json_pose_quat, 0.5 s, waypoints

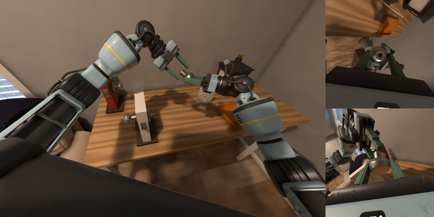R 609 12 319, 18 98 -4, 95 -19 -23, 54. L 616 47 343, 7 -76 -65, 54 -52 66, 52. Base. Camera 146 19 576, 68 17 -71, 24 -97 0
{"right": {"position": [0.609, 0.012, 0.319], "rotation": [0.502, -0.605, -0.392, -0.478], "gripper": 0.054}, "left": {"position": [0.616, 0.047, 0.343], "rotation": [0.408, 0.868, 0.271, -0.087], "gripper": 0.052}, "base": [0.000, 0.000, 0.000]}

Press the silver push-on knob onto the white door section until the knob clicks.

{"right": {"position": [0.598, 0.021, 0.304], "rotation": [0.495, -0.593, -0.429, -0.468], "gripper": 0.044}, "left": {"position": [0.611, 0.089, 0.379]}}
